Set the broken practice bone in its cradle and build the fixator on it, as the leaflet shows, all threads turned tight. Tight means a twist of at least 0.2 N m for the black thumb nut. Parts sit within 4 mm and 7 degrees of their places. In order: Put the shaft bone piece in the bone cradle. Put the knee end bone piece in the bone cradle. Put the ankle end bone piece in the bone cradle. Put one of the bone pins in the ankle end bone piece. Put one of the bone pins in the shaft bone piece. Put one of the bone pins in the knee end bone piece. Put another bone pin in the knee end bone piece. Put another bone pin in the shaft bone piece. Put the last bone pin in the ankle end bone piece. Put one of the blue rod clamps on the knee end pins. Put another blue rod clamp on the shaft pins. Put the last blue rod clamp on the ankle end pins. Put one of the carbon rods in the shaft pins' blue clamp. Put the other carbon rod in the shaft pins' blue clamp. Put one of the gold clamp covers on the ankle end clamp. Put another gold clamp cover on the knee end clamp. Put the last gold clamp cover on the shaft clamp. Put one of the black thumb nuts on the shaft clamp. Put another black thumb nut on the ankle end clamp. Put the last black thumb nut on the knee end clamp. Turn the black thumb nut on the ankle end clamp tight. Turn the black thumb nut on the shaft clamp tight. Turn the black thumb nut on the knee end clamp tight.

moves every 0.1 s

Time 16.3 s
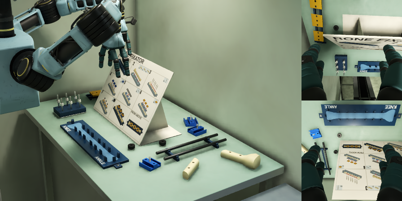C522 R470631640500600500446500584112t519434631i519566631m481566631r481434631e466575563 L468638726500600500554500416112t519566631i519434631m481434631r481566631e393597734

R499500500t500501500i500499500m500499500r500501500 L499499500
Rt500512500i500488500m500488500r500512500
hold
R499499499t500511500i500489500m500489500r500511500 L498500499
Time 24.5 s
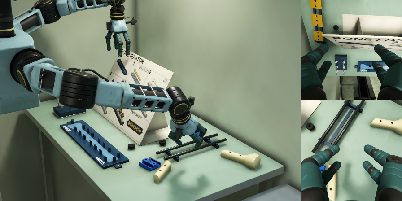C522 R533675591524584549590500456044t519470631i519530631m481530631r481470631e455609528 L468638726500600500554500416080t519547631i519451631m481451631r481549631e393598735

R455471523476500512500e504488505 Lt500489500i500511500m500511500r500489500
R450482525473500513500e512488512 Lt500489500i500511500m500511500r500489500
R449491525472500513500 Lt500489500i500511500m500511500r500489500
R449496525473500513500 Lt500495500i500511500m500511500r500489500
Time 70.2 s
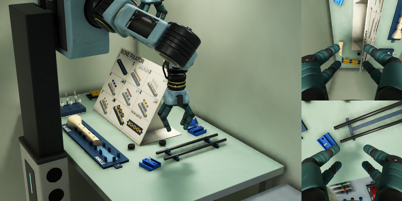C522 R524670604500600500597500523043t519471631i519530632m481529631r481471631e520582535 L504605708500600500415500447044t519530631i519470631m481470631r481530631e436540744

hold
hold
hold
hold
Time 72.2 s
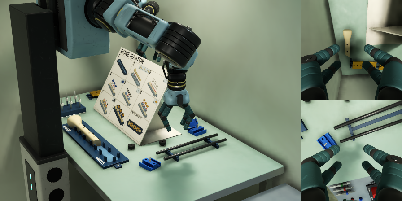C522 R524670604500600500597500523043t519471631i519530632m481529631r481471631e520582535 L502656744499600499411499454044t519530631i519470631m481470631r481530631e434565752

L498566521
L498566520
L498564519501501499500
L498560517501502499500
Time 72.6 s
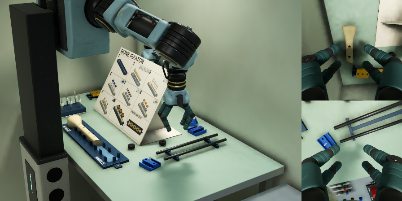C522 R524670604500600500597500523043t519471631i519530632m481529631r481471631e520582535 L502678751499600500410499456044t519530631i519470631m481470631r481530631e439577751

L499551514
L499541510
L499525506
L500512502500500499500
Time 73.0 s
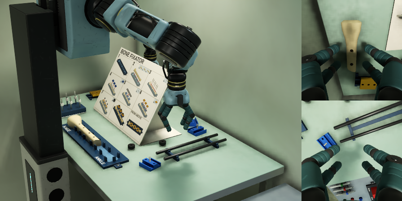C522 R524670604500600500597500523043t519471631i519530632m481529631r481471631e520582535 L502691755499600500410500457044t519530631i519470631m481470631r481530631e443587747

hold
hold
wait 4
L500499499
hold
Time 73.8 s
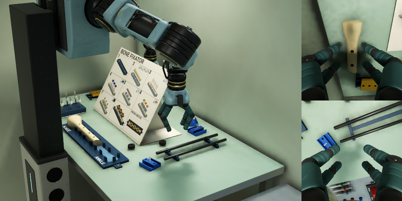C522 R524670604500600500597500523043t519471631i519530632m481529631r481471631e520582535 L502692755500600500410500457044t519530631i519470631m481470631r481530631e443588747

hold
hold
L498502501
L497504502500499500500
L497506502
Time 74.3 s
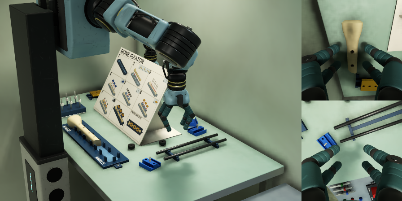C522 R524670604500600500597500523043t519471631i519530632m481529631r481471631e520582535 L502692755500600500410500457044t519530631i519470631m481470631r481530631e443588747

L497507502500498500500
L498511501
L498514500
L499515499
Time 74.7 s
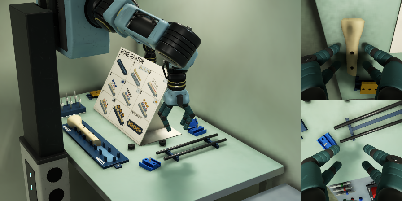C522 R524670604500600500597500523043t519471631i519530632m481529631r481471631e520582535 L501696756500600500411500455044t519530631i519470631m481470631r481530631e444591745

L499514499
L499511500
L498508500
hold
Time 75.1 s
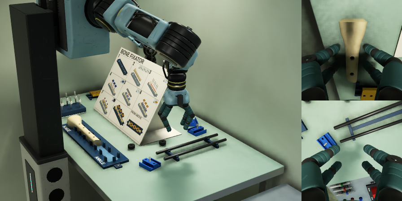C522 R524670604500600500597500523043t519471631i519530632m481529631r481471631e520582535 L501700756500600500411499455044t519530631i519470631m481470631r481530631e445594744

hold
hold
hold
Lt500488500i500512500m500512500r500488500
Lt500496499i500506499m500506499r500494499
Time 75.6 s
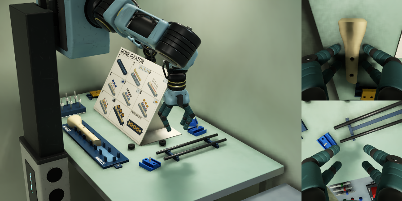C522 R524670604500600500597500523043t519471631i519530632m481529631r481471631e520582535 L501701756500600500411500455035t519525632i519474631m481474631r481526631e445595743

Lt500487496i500518495m500518495r500482495
Lt500495500i500505500m500505500r500495500
Lt500497501
Lt500497500i500506499m500506499r500494499
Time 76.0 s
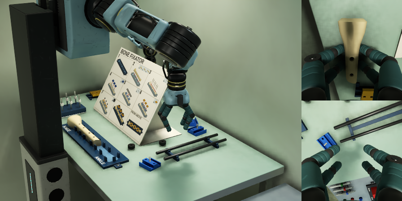C522 R524670604500600500597500523043t519471631i519530632m481529631r481471631e520582535 L501700756500600500411500455025t519521631i519480631m481480631r481520631e445594743

L499500499t500487494i500522491m500522491r500479491
Lt500479490i500532483m500532483r500469483
L499494499t500482492i500529486m500528486r500472486
L499484500i500528485
